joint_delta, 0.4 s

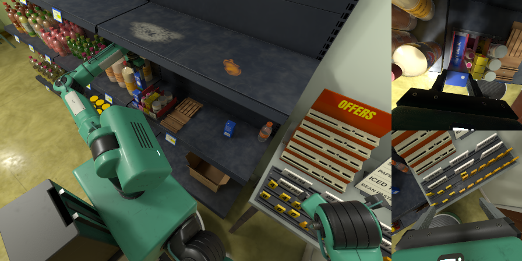R joints 131 85 -79 132 -73 113 -120, 357 -409 372, 41 -9 -91, -21 -98 0, 110. L joints 86 88 -71 92 91 -105 12, 461 648 200, 0 -1 -100, 15 -99 1, 48. Torso joints 442. Base. Camera 39 -248 916, 43 41 -81, 71 -70 2

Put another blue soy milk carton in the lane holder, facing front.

R500500500500500500500500 L463512479513500558499496 B500500500
